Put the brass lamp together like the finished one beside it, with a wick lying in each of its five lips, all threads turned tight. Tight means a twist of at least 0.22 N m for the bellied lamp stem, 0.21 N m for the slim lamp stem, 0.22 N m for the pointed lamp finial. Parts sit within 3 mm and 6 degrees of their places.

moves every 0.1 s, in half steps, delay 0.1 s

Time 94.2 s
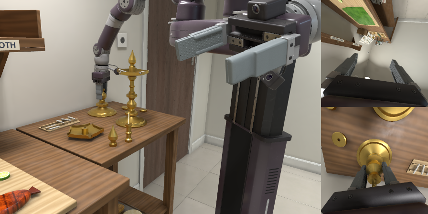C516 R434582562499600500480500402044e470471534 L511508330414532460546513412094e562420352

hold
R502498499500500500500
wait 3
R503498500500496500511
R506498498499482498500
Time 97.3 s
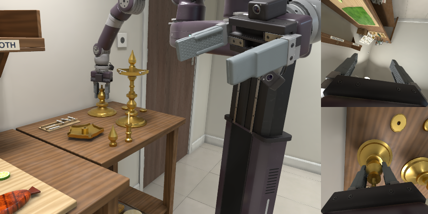C516 R434582561500600500598500482044e470471534 L511508330414532460546513412094e562420352

R506500501497588500500
R506500501499600498500e503502498
R506500501499604498500
R507500500499604498500
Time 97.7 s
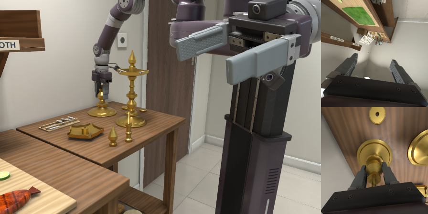C516 R434582561500600500574500432044e470471534 L511508330414532460546513412094e562420352

R507500500497604500500
R507500500497604500500
R509500498497598500500e504504499
R508500497499562498500
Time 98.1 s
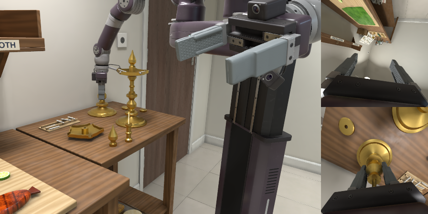C516 R434582561499600500508500400044e470470534 L511508330414532460546513412094e562420353

R508498497499524498500
hold
hold
R502498499500500500500
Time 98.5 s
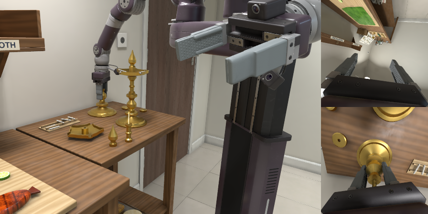C516 R434582562499600501480501402043e470471534 L511507330414532460546513412094e562420353

hold
hold
hold
hold
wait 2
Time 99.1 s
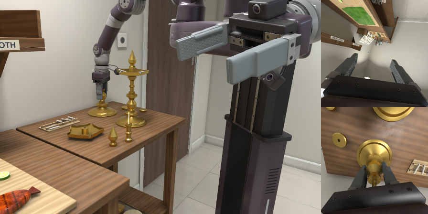C516 R434582562499600501480501402043e470471534 L511507330414532460546513412094e562420353

hold
R503498498499484498511
R506498498499462498500
R506498498500434500500
R503498500500410500500
R500498500502400499500
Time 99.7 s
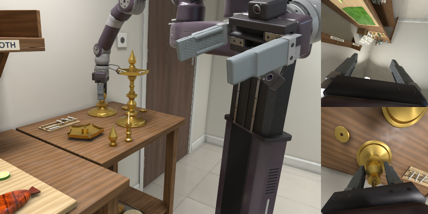C516 R435582561500600500506500400054e470471534 L511508330414532460546513412094e562420353

R500500500503398500500
R502500499503396500500
R503498500500396500500
R502498499500396500500
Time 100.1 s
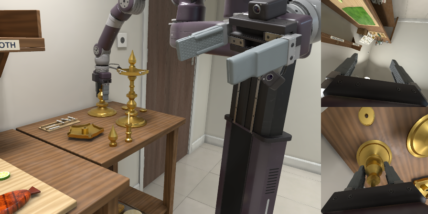C516 R434582561500600500572500430054e470471534 L511508330414532460546513412094e562420353

R502498499503398500500e505504496
R500498500503396500500
R500498500503398500500
R502498499500398500500
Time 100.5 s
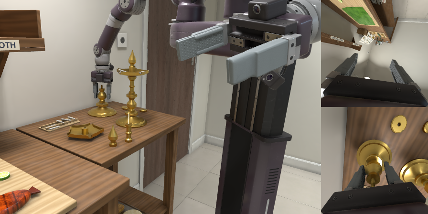C516 R434582561500600500600500498054e470471534 L511508330414532460546513412094e562420353

R503498500500406500486
R501500502500454500500
R500500500500512500500
R503500500500562500500
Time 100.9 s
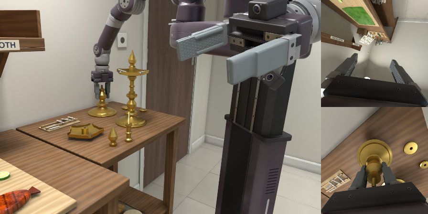C516 R434582561500600499584500554043e470471534 L511508330414532460546513412094e562420353

R503500500500586500500
R503500500500574500497
R503500500498552501500
R503500500498538501500
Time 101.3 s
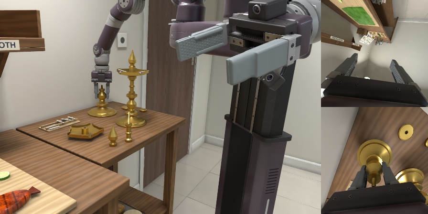C516 R434582561500600500600500509043e470470534 L511508330414532460546513412094e562420353

R504500502500536500500
R504500502500536500500
R504500502500540500500e503504498
R506500501499562498500
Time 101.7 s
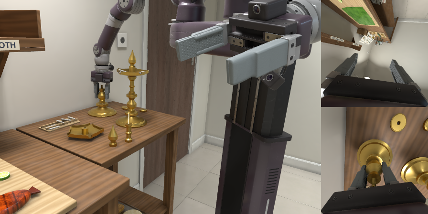C516 R434582561500600500598500482043e470470534 L511508330414532460546513412094e562420353

R506500501499588498500
R506500501497602500500
R506500501497604500500
R507500500499604498500e502502499
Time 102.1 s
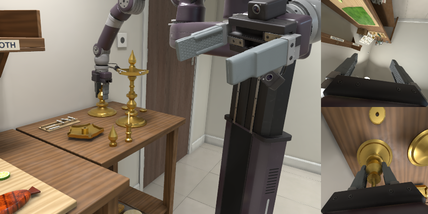C516 R434582561500600500573500432043e470471534 L511508330414532460546513412094e562420353

R507500500499604498500
R507500500497604500500
R509500498497598500500
R508500497497564500500
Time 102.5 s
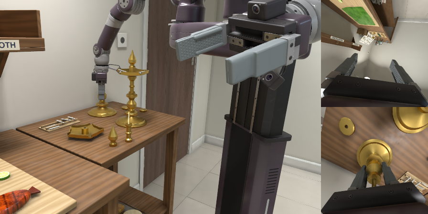C516 R434582561499600500508501400043e470471534 L511508330414532460546513412094e562420353

hold
hold
hold
R502498499500500500500
hold
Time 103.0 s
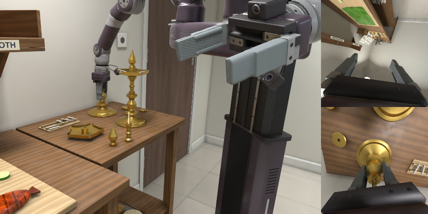C516 R434582562499600501480500402043e470470534 L511507330414532460546513412094e562420353

hold
hold
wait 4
R505498496499484498512
R508500497499464498500
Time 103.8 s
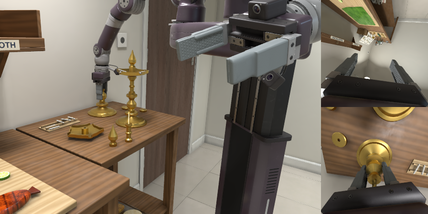C516 R434582562499600500481500402045e470471534 L511507330414532460546513412094e562420353

R504498499502434499500
R503498500502412499500
R500498500502400499500
R502500499500396500500
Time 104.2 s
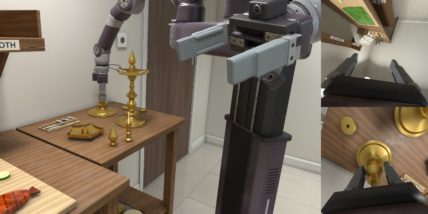C516 R435582561500600500532500405055e470470534 L511508330414532460546513412094e562420353

R500498500501396502500
R501498502501396502500
R503498500503396500500
R502500499502396499500
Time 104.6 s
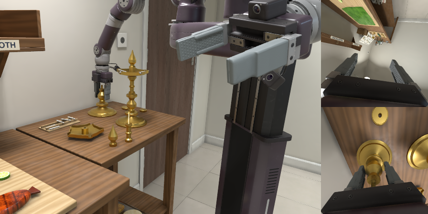C516 R434582561500600499588500453055e470470535 L511508330414532460546513412094e562420353

R502498499502396499500e502504496
R500498500503398500500
R500498500501398502500
R500498500500408500485
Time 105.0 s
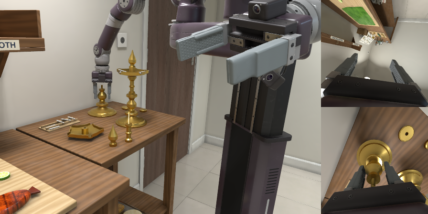C516 R435582561500600500599500517055e470470534 L511508330414532460546513412094e562420353

R503498500500454500500
R502498499500512500500
R502500499500562500500
R503500500500586500500
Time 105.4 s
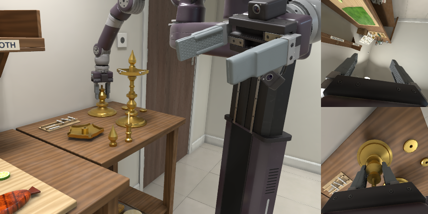C516 R434582561500600500590500543043e470470534 L511508330414532460546513412094e562420353

R503500500498574501500
R503500500498550501500
R504500499500538500500
R504500499500534500500
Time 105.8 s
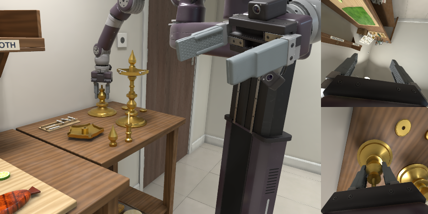C516 R434582561500600500600500497043e469470535 L511508330414532460546513412094e562420353

R504500499500534500500
R504500499497538500500e504504499
R504500499497562500500
R504500499499584498500
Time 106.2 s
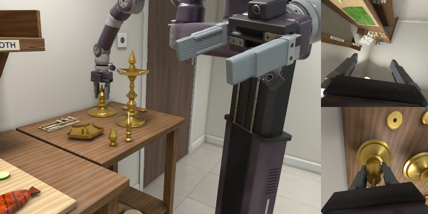C516 R434582561500600500597500475043e469470534 L511508330414532460546513412094e562420353

R504500499499572498500
R504500499499550498500
R506500498499538498500
R506500498499534498500
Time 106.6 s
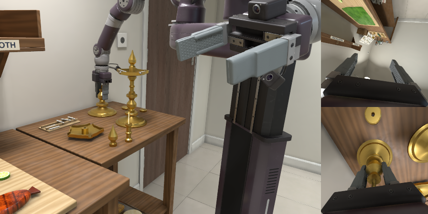C516 R434582561500600500571500430043e469470534 L511508330414532460546513412094e562420353

R506500498497534500500
R506500498497540500500
R506500498499562498500e502502499
R506500498499586498500
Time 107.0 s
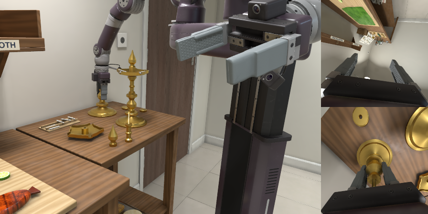C516 R434582561499600500549500413043e469470535 L511508330414532460546513412094e562420353

R506500498497600500500
R506500498497598500500
R506500498497564500500
hold
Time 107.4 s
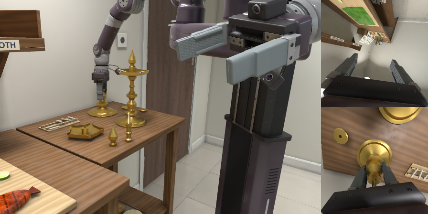C516 R434582562500600501484501401043e469470535 L511508330414532460546513412094e562420353

hold
hold
R502498499500500500500
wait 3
R504498499499484498512
R506500498499462498500
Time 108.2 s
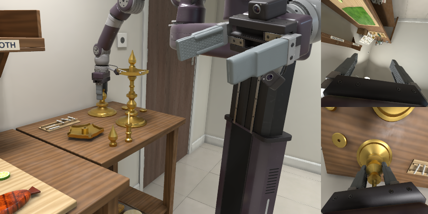C516 R434582562500600501480500402043e469470535 L511507330414532460546513412094e562420353

R506500498500434500500
R503498498501410502500
R502498499503400500500
R500498500502398499500
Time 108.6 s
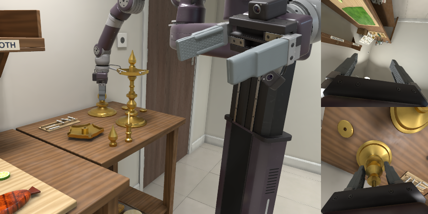C516 R435582561500600500514500401055e469470535 L511507330414532460546513412094e562420353

R500498500502396499500
R500498500501396502500
R500498500501396502500
R503498500502398499500
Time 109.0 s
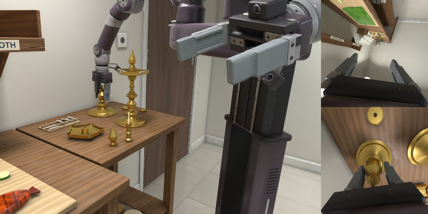C516 R434582561500600500583500445055e469470535 L511508330414532460546513412094e562420353

R503500500502396499500
R502500499503396500500
R502498499501396502500e503502498
R500498500501406502485
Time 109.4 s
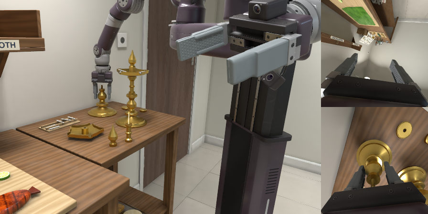C516 R435582561500600500599500516055e469470535 L511507330414532460546513412094e562420353

R501498502500456500500
R501498502500512500500
R501498502500562500500
R501498502500586500500
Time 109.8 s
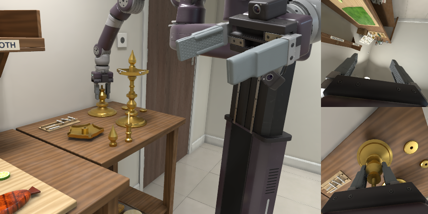C516 R434582561500600499587500549044e469470535 L511508330414532460546513412094e562420354

R503498500500574500500
R503498500500552500500
R503498500500538500500
R504498502500536500500
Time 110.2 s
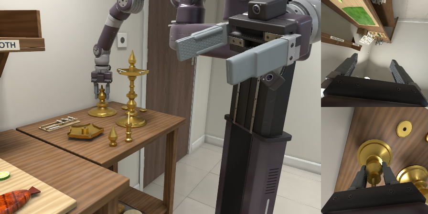C516 R434582561500600500600500501044e469470535 L511508330414532460546513412094e562420354

R504498502498534501500
R504498502498540501500
R504498502500562500500e503502498
R506498501499588498500
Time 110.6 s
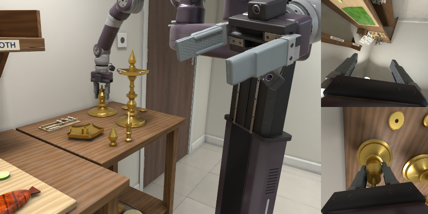C516 R434582561500600499597500475044e469470535 L511508330414532460546513412094e562420354

R506498501499602498500
R506498501497604500500
R507498500497604500500
R507498500497604500500
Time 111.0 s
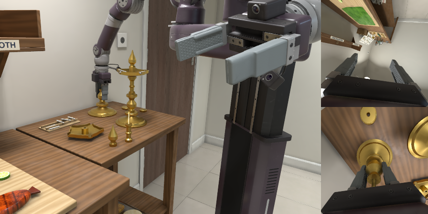C516 R434582561500600500560500420044e469470535 L511508330414532460546513412094e561420354

R507498500499604498500e502502499
R509498498499598498500
R508498497497562500500
R508498497497526500500
